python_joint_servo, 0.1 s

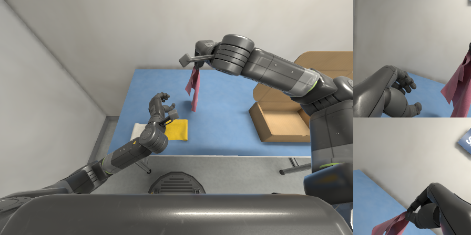R joints 83 38 -69 122 33 -84 67, 520 -83 1095, 42 7 -90, 89 15 43, 0, tips 15 41 125, 16 54 126, 6 45 63, -10 43 55, -22 42 51. L joints 22 21 -56 131 -37 -80 108, 441 31 967, 69 -49 -53, -71 -62 -35, 30, tips 15 -24 124, 21 -69 125, 4 -69 125, -13 -69 122, -28 -72 109. Torso joints 296. Base. Head 0 54. Camera 82 -1 1374, 55 0 -83, 0 -100 0
right.servo_j([1.453, 0.663, -1.211, 2.122, 0.579, -1.460, 1.178])
right.gripper.move(0.000)
right.move_thumb(0.015, 0.041, 0.125)
right.move_index(0.016, 0.054, 0.126)
right.move_middle(0.006, 0.045, 0.063)
right.move_ring(-0.010, 0.043, 0.055)
right.move_little(-0.022, 0.042, 0.051)
left.servo_j([0.381, 0.366, -0.982, 2.284, -0.639, -1.400, 1.888])
left.gripper.move(0.030)
left.move_thumb(0.015, -0.024, 0.124)
left.move_index(0.021, -0.069, 0.125)
left.move_middle(0.004, -0.069, 0.125)
left.move_ring(-0.013, -0.069, 0.122)
left.move_little(-0.028, -0.072, 0.109)
torso.move(0.296)
base.move(0.000, 0.000, 0.000)
head.move(0.000, 0.948)

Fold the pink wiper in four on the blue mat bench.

right.servo_j([1.465, 0.612, -1.224, 2.110, 0.540, -1.565, 1.241])
right.move_thumb(0.022, 0.085, 0.099)
right.move_index(0.026, 0.010, 0.097)
right.move_middle(0.006, 0.044, 0.063)
right.move_ring(-0.010, 0.044, 0.055)
left.servo_j([0.335, 0.277, -0.994, 2.240, -0.761, -1.418, 1.991])
head.move(0.000, 0.946)
